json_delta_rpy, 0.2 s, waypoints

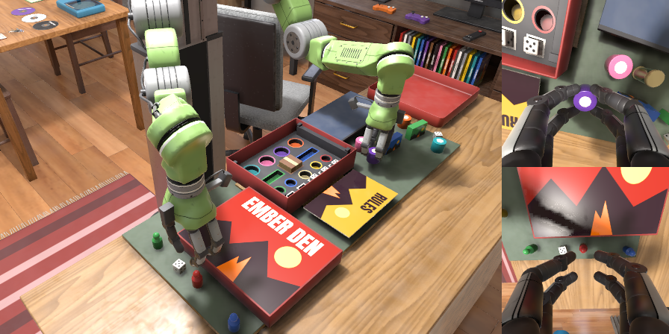R 523 -438 929, 0 0 -100, 100 -1 0, 26, tips 18 -21 146, 18 21 147, -18 21 147, -18 -21 147. L 549 142 859, 0 0 -100, -25 97 0, 13, tips 19 14 146, 18 -15 145, -18 -15 145, -18 15 146. Base. Camera 969 -731 1546, -55 54 -63, 70 71 0

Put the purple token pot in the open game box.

{"right": {"position": {"x": 0.2, "y": 0.0, "z": 0.0}, "rotation": {"roll": 0.0, "pitch": 0.0, "yaw": 0.3}, "grip": 0.21, "thumb": {"thumb_x": 0.0, "thumb_y": -0.2, "thumb_z": 0.0}, "index": {"index_x": 0.0, "index_y": 0.4, "index_z": 0.2}, "middle": {"middle_x": 0.0, "middle_y": 0.3, "middle_z": 0.1}, "ring": {"ring_x": 0.0, "ring_y": -0.4, "ring_z": 0.3}}, "left": {"position": {"x": -9.2, "y": -7.4, "z": 36.5}, "rotation": {"roll": -0.2, "pitch": 0.5, "yaw": -0.7}, "grip": 0.01, "thumb": {"thumb_x": 0.0, "thumb_y": -5.0, "thumb_z": -2.0}, "index": {"index_x": 0.0, "index_y": 8.0, "index_z": -3.0}, "middle": {"middle_x": 0.0, "middle_y": 7.0, "middle_z": -2.0}, "ring": {"ring_x": 0.0, "ring_y": -8.0, "ring_z": -3.0}}, "base": {"forward": -0.3, "left": 0.0, "turn_left": 0.0}}
